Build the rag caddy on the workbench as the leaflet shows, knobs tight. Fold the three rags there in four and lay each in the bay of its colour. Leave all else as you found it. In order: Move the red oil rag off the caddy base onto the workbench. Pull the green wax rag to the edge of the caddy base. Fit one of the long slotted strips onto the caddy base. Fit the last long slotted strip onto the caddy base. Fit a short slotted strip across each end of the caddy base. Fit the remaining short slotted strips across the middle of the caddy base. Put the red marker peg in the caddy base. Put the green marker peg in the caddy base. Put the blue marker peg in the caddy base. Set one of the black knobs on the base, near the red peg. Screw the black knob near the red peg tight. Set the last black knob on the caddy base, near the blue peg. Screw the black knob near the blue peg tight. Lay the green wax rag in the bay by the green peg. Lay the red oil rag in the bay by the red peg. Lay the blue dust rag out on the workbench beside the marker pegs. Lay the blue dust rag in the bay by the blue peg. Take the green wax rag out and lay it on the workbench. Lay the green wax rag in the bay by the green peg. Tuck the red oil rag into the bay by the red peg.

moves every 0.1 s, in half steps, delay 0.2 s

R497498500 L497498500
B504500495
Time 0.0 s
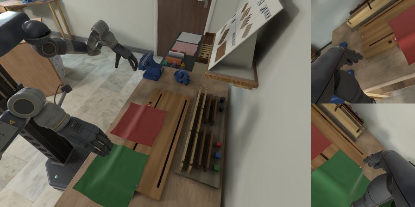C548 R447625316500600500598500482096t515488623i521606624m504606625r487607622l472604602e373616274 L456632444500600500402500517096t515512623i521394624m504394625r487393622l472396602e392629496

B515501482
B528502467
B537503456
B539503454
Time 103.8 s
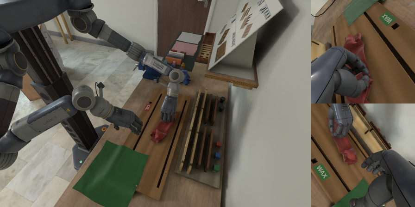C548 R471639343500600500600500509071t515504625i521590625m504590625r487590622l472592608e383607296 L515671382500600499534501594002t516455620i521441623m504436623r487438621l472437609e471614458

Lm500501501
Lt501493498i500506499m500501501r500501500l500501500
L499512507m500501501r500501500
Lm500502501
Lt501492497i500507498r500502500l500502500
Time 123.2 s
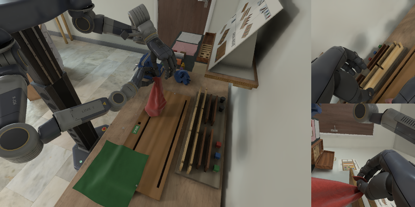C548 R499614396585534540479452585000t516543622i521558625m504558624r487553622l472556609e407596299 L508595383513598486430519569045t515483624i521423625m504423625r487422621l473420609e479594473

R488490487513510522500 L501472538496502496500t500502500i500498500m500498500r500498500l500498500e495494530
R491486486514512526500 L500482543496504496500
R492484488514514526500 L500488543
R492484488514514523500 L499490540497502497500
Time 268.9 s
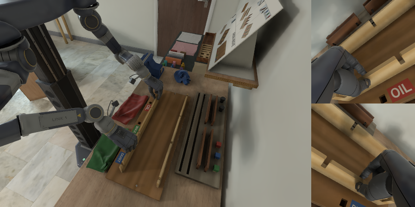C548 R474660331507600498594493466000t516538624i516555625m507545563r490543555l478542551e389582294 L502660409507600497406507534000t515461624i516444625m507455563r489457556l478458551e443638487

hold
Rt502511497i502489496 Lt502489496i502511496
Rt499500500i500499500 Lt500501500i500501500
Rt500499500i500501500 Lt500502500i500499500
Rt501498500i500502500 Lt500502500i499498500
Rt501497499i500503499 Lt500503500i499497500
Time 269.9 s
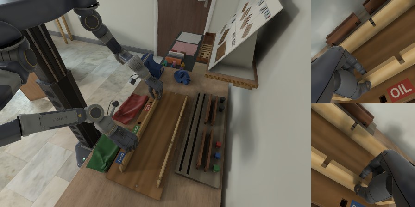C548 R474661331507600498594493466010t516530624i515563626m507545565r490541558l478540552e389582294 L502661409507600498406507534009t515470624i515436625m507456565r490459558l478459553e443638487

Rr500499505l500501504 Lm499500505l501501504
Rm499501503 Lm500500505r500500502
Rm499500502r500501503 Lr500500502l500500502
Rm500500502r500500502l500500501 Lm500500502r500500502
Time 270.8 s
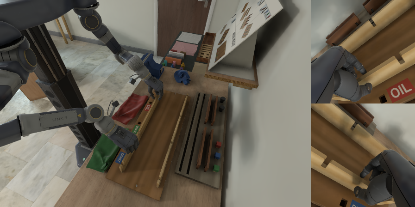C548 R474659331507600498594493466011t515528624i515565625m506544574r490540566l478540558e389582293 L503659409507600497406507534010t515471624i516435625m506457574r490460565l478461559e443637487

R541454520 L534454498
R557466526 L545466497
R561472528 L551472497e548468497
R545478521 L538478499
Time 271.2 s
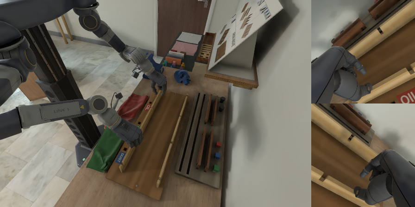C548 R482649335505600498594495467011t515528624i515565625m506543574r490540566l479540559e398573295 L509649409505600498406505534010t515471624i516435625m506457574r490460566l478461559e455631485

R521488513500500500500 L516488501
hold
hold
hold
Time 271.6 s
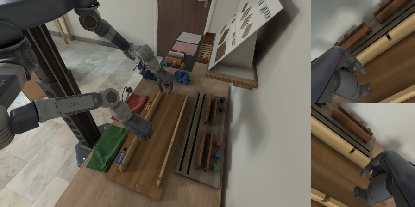C548 R489647338505600498594495466011t515528624i515565625m506543574r490540566l479540559e405572297 L515646408505600498406505534010t515471624i516435625m506457574r490460566l478461559e459628485

hold
hold
R499500499 L500502503
R499500499
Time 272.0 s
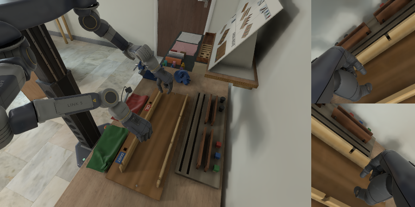C548 R489647337505600499594495466011t515528624i515565625m506543574r490540566l479540559e404572297 L514647408505600498406505534010t515471624i516435625m506457574r490460566l478461559e459628485

hold
hold
B504502500
B514508499
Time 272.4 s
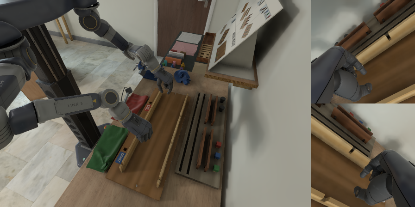C548 R489647337505600498594495466011t515528624i515565625m506543574r490540566l479540559e404572297 L514647408505600498406505534010t515471624i516435625m506457574r490460566l478461559e459628485

B525516498
B532520498
B532519498
L503502503 B524514498
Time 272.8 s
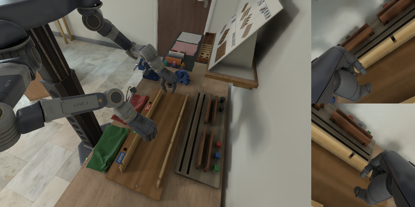C548 R498647339505600499594495466011t515528624i515565625m506543574r490540566l479540559e415573299 L525646410505600498406506534010t515471624i516435625m506457574r490460566l478461559e470628487

B511507499
hold
hold
hold
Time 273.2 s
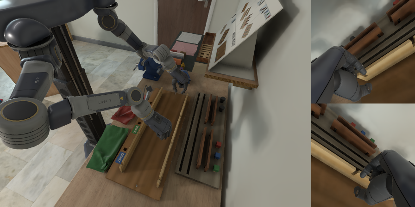C548 R507647340504600498594495466011t515528624i515565625m506543574r490540566l479540559e421572300 L533647411504600498406505535010t515471624i516435625m506457574r490460566l478461559e478628489

hold
hold
hold
hold
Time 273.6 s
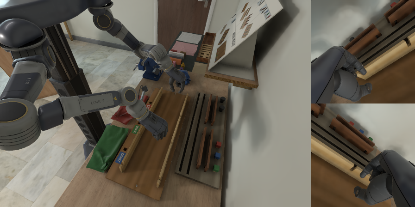C548 R506647340505600498594495466011t515528624i515565625m506543574r490540566l479540559e421573300 L532647411505600498406505535010t515471624i516435625m506457574r490460566l478461559e477628488

hold
hold
Li500499500
Lt500504501i500494501m500500504
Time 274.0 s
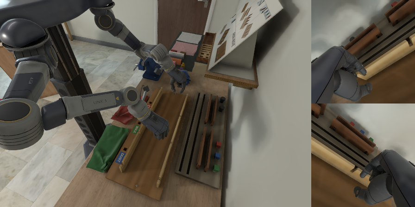C548 R506647340505600498594495466011t515528624i515565625m506543574r490540566l479540559e421572300 L532647411505600498406505535010t515471624i516435625m506457574r490460566l478461559e477628488

Lt500517503i500480503m499495523
Lt500530501i503473501m498472544
Lt500533497i506470497m499451543
Lt500524496i506479496m500445524
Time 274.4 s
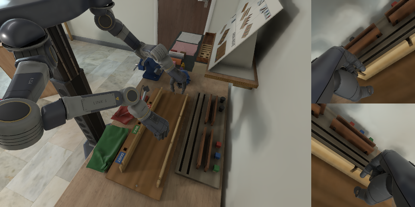C548 R506647340505600498594495466011t515528624i515565625m506543574r490540566l479540559e421572300 L532647411505600498406505535040t515488627i516416628m505450602r490460566l478461559e477628488

Li505488497m502468505
Li503496499m502484499
hold
hold
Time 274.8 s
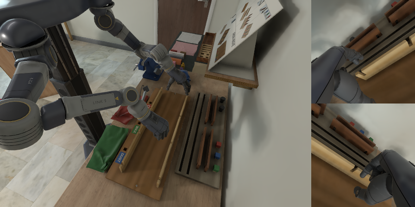C548 R506647340505600498594495466011t515528624i515565625m506543574r490540566l479540559e421572300 L532647411505600498406505535096t515512623i523394624m506397625r490460566l478461559e477628488

Rt500499500i500502500m500500501
Rt499489502i500513502m499501513
Rt499475502i504527502m498512534
Rt500467500i507533499m498541546
Rt501471497i507524497m499554534
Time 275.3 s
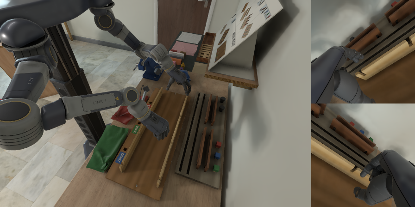C548 R506647340505600498594495466022t515522626i515575627m506543584r490540566l479540559e421572300 L532647411505600498406505535096t515512623i524394624m507394625r490460566l478461559e477628488

Ri505513497m502547514
Rt500493498m502526501
hold
hold
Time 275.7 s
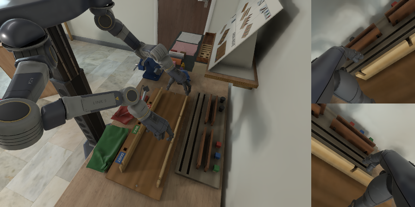C548 R506647340505600498594495466096t515489623i523605625m505600626r490540566l479540559e421572300 L532647411505600498406505535096t515512623i524394624m507394625r490460566l478461559e477628488

Ri500499500m500499500 Lt500497501i500503501m500503500
R503500503t500503501i500498501m500497501 L503500500t500498501i500501501m500501501
R509500502t500508502i500496501m500495501r500500498l500500499 L508500500t500496501i500504501m500504500
R514500502t500501500i500501500m500499500r501500500l500500501 L513500498499500499500
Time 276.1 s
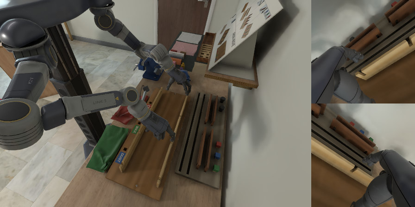C548 R506647340505600498594495466096t515488623i524603625m506606625r490540566l479540559e422573300 L532647411505600498406505535096t515511623i524396625m507395625r490460566l478461559e478628488

R519500503t500507502i500496501m500495500r500500499l501500500 L514498496t500495501i500502500m500503500
R520498502t500502500i500498500m500498500r500500501l500500501 L515498495500500497500i500499499m500503500
R520498502t500503501i500501500m501500500 L517500496500500497500t500496500m500505500
R520500502t500509501i500499500m500498500r500500499l500500499 L517500496m500505500
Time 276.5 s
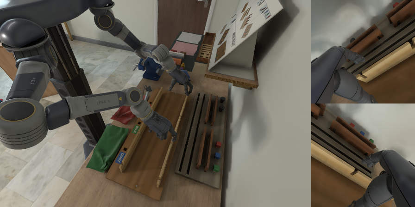C548 R510647340505600498594495466091t515494625i524600626m506600626r490540565l479540559e424573301 L536647410506600498406506534090t515507624i523403627m506399625r490460566l478461559e479627487

R519500503t500504499i500497499m500496499r499500500l501500500 L517500496499500499500t500495499i501500498m500505500
R518500500i500491500r500500501 L517500496498500496500t500498499i501503498m500505500
R518500500m500495500r500500501e520496510 L517500496t500496500i500492498m500505500
R518500500t500503499i500498499m500495500 L517500496t500499500i500492499m500501500
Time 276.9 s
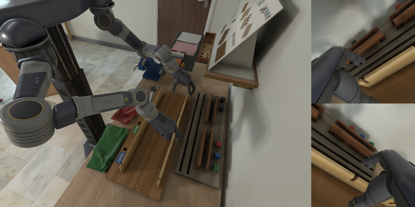C548 R514647340505600499594495466081t515501625i523596627m506597625r490540566l479539559e428574303 L540647409507600497406507534080t515501624i524405627m506405625r490460566l478461559e480626486

R520498502t500506500i500498499m500495500 L515500498499500499500t500493501i500503500m500503500l501500499
R519498503t500507500i500497499m500495500 L517498496t500497500i500504500m500504500l501500500
R519500503t500507500i500495500m500495500 L517498496500500497500t500496500i500509500m500505500
R520500502i500494500m500495500 L517500496500500497500i500510499m500505500
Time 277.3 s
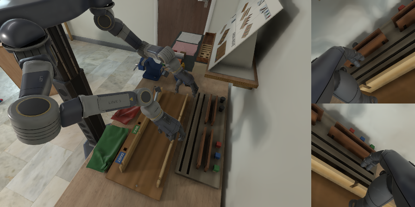C548 R519647340505600498594495466072t515504624i524591625m506591625r490540566l479539559e431574305 L544648408508600497407509534074t515496625i524404626m506409625r490460566l479461559e482625485

R518500500t500505500i500494500m500495500 L517500496t500493500i500511500m500505500
R520500502t500505500i500494500m500495500 L517500496499500499500t500497500i500510500m500505500
R520500502i500495500m500495500 L515500498498500496500t500494500i500505500m500505500
R517498502t500504500i500495500m500495500 L515500498t500497500i500505500m500505500e510490498
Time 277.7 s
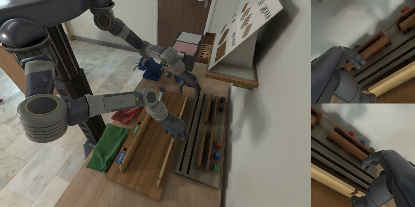C548 R524648340505600498594495466058t515511624i524583625m506585625r490540566l479539559e435575307 L548648406509599497407510534060t515491625i524415625m506416625r490460566l479461559e484624484

R517498502t500504500i500495500m500495500 L517500496t500493500i500505500m500505500
R520500502t500504500i500495500m500495500 L517498496499498499500t500497500i500505500m500505500
R520500502t500504500i500496500m500495500e516502512 L515500495t500493500i500505500m500505500
R520500502t500504500i500496500m500495500e516500512 L517500496500500497500t500496500i500505500m500505500
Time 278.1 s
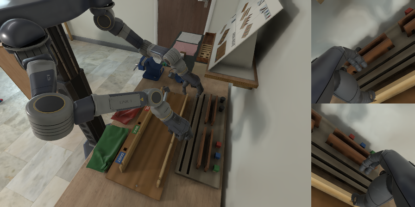C548 R529648340505600498594495466047t515516624i523577625m506579625r490540566l479539559e438576309 L552648406511599496407512534048t515485625i524422626m506422625r490460566l479461559e486622483

R521502500i500496500m500495500e518500513 L520500496t500493500i500505500m500505500
R531504498t500503500i500496500m500495500 L527504494498500496500i500505500m500505500
R541506496t500503500i500496500m500495500 L536508489t500495500i500505500m500505500
R555516495t500504500i500496500m500495500 L547518486498500496500t500495500i500504500m500504500
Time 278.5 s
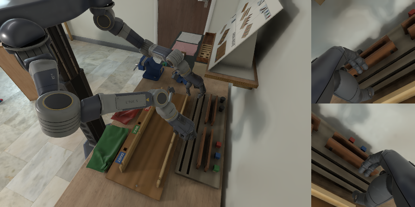C548 R534649340505600498594495466037t515520624i523572625m506572625r490540566l479539559e442576312 L557648404512599496407513534035t515479625i524429625m506429625r490460566l479461559e487621482

R567520490i500496500m500495500 L558522482498500496500t500494498i500503499m500502499
R569526489t500504500i500497500e547528553 L563526481498500496500t501487496i499506498m500506498r500499498l500500498
R564526488t500504500i500497500e546526557 L560526481498500496500t500498500i500501500m500501500r500499500l500501500
R548522489t500504500e537524549 L547522486t500496500i500502500m500502500r500500499l500500499
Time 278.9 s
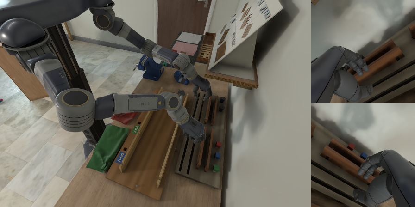C548 R547652338504600499594496466027t515524624i523566625m506566625r490540566l479539559e450581321 L569653401515599495407516534022t515472624i524434625m506434625r490460566l479461559e491617475

R528516493t500501500i500499500m500499500 L531514490t499504502i501499501m500499501r500500501l500500501
R510508495t500507498i500497499m500496498r500500498l500500499 L514506494t500498500i500501500m500502500
Rt500502500i500500501m501500500r500500499l500499500 Lt501490497i499505499m500506498r500500498l500500498
Rt500504500i500499500m500499500 Lt500502500i500500501m500499500r500500501l500500501
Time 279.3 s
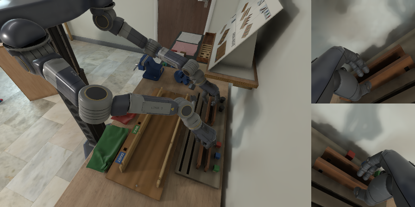C548 R557658336504600499594496466021t515528624i523564625m506564625r490540566l479539559e456585328 L579658398516599494407517534018t515469624i524436625m506436625r490460565l479461559e494614469

Rt500508498i499496499m500496499r500501498l500500498 Lm500497501
Rt500498501i500501500m500501501r500500501l500501500 Lt499507502i501497501
Rm500503501l500500501
R497498503
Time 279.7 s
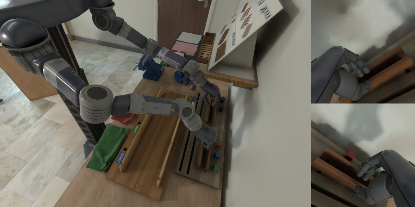C548 R557658336505600498594495466011t516535623i523561625m506561624r490541564l479539558e455585328 L579657397516599494407517534018t515469624i524436626m506436625r490460566l478461560e494614469

R497496503
hold
hold
R496498502
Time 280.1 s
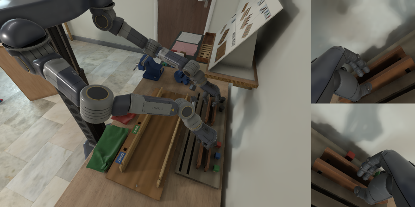C548 R557658336505600498594495466020t515529625i523564625m506564625r490540566l478539560e456585328 L579658397516599494407517534020t515471624i524436626m506436625r490460566l478461560e494614469

hold
R496502502t500501500i500499500m500499500 L496502502t500499500i500501499m500501500
R494508500 L494508500
R494514500m500499500 L494512500t500497500i499502500l501500499
R496514499i500499500m500499500 L497514500t501493498i499504499m500502499r500500498l501500498
R496512502 L497514500t500498499i499500500m500501500r500500499l501500500
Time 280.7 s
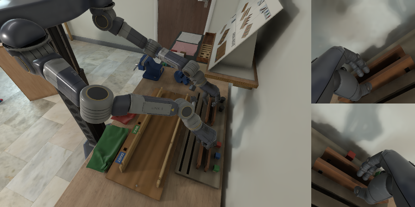C548 R557659336505600498594495466019t515530625i523564625m506564625r490540566l478539560e455586328 L578659397516599494407517534018t515470624i524437625m506436625r490460566l478461560e493614469

R496512502 L497514500t500502500i500499500r500500501l500500501
R497510500 L497510503r500500501l500500501
hold
R497500503
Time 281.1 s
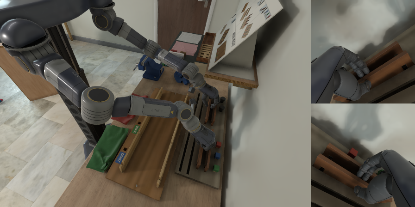C548 R556662336505600498594495466018t515530625i523563625m506563625r490540566l478539560e455588329 L578663397516599494407517534015t515468624i523438625m506437625r490460566l479461560e493615469

L497498500
hold
hold
hold
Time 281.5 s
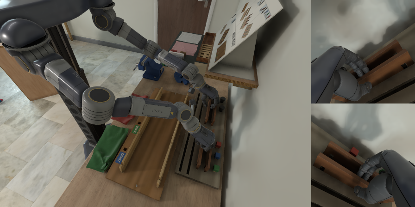C548 R557663336505600498594495466018t515530625i523563625m506563625r490540566l478539560e456588329 L578663397516599494407517534016t515469624i523437625m506437625r490460566l479461560e493615469

L497496500
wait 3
Rt500503500i500499500m500499500 Lt500496500i500503500m500504500
R497498500t500509498i500496499m500496499r500500498l500500499 L500498500
R500498500t500506500i500495500m500495500r500501500l501500500 Li500504500m500504500
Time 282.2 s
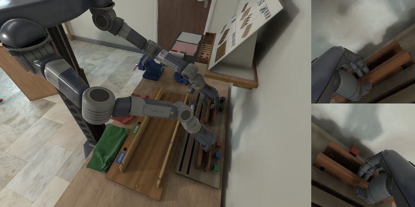C548 R557663336505600498594495466018t515530625i523563625m506563625r490540566l478539560e456588329 L578663397516599494407517534016t515469624i523438625m506438625r490460566l479461560e493615469

Rt500504500i500496500m500496500r500500501 Lt500497500i500504500m500504500
Rt500498500i500496500m500496500r500500501 L497500500i500504500m500504500
Rt500498500i500495500m500501500 Lt500501500i500504500m500502500
Rt500506498i500498499m500498499 Lt500499500i501500500
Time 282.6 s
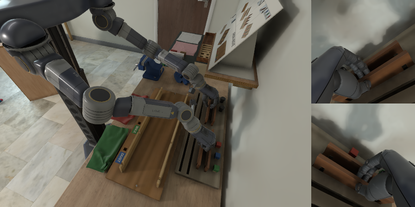C548 R557663336505600498594495466007t515536625i524558625m506558625r490540566l479539560e456588329 L579663397516599494407517534007t515465624i523442625m506443625r490460566l479461560e493615468

Rt501517495i499496498m500494497r500500497l500500498 Lt501490497i499503499m500504498r500500498l500500499
Rt502524491i498492496m500490495l500500497 Lt502481493i498506497m499507496r500500497l500500497
Ri498490496m499490495r500500497 Lt502478491i498510496m499510495r500500497l501500497
Rr500500497l501501497 Lt502480492r500500497
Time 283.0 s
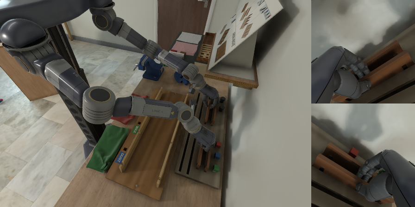C548 R557663336505600498594495466004t515538624i524557625m507557625r490540564l479539558e456588329 L579663397516599494407517534004t515463624i523444625m506444625r490460565l479461558e493615468

Rr500500497 Lm500511495r500500497l501499498
R496496499r500500497l501501498 Lr500500497l500500498
Rr500500497l500500498 Lr500500497l500500498
Lr500500497l500500498
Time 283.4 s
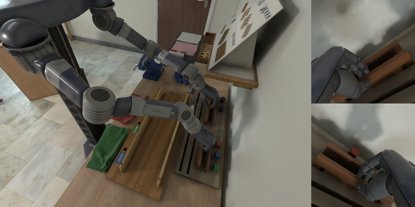C548 R557663336505600498594495466004t515538624i524557625m506557625r490540560l479540555e456588329 L579663397516599494407517534003t515463624i524444625m507444625r490460561l479460555e493615468

Rt503520492r500501498l500500498
Lm498510495r500499498l500499498
hold
Ri498489496r499501499l500501499
Lr499499499l500499499
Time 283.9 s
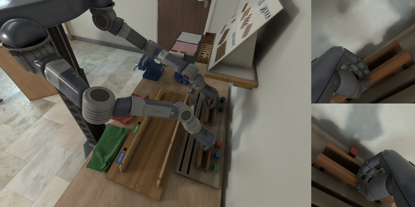C548 R557663336505600498594495466004t515538624i524557625m506557625r491541558l479540552e456588329 L579663397516599494407517534003t515463624i524444625m507444625r490460558l479460553e493615468

hold
Rr500501499l500501499
Lr500499499
hold
hold
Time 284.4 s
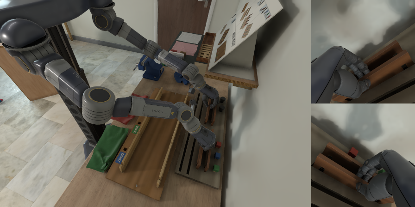C548 R557663336505600498594495466004t515538624i524557625m506557625r490542556l478542551e456588329 L579663397516599494407517534003t515463624i524444625m506444625r490458556l478458551e493615468

R496492502 L499492501
R496488502 L497486500
R496484502 L496482502
R496484502 L496484502e506490502
R496484502 L497484503e507488501
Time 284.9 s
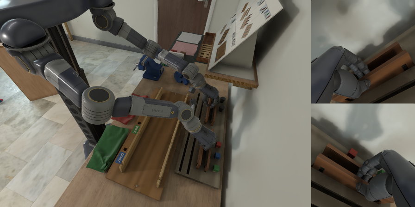C548 R557661336505600498594495466004t515538624i524557625m506557625r490542556l478542551e455587328 L579661397516599494407517534003t515463624i524444625m506444625r490458556l478458551e493615469

R496486502 L497484500
R497490500 L497490500
hold
hold
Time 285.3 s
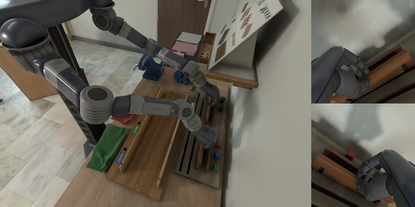C548 R557658336505600498594495466004t515538624i524557625m506557625r490542556l478542551e455586328 L579658397516599494407517534003t515463624i524444625m506444625r490458556l478458551e494613469

hold
R486488501 L488488505
R473476497500498500500 L478476510
R458466490 L468468515501502501500
R451462486500496500500e465470455 L463464518502504504500
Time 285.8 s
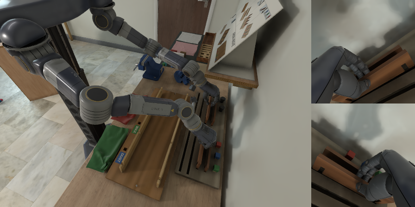C548 R555657336505600498594495466004t515538624i524557625m506557625r490542556l478542551e453584324 L578657398516599494407517534003t515463624i524444625m506444625r490458556l478458551e493614471

R448462483500496500500e463466457 L463462518502506504500
R450462485500496500500 L463462518502506504500
R450464485500496500500 L464462519502504504500
R450462485501494501500 L464462519502504504500
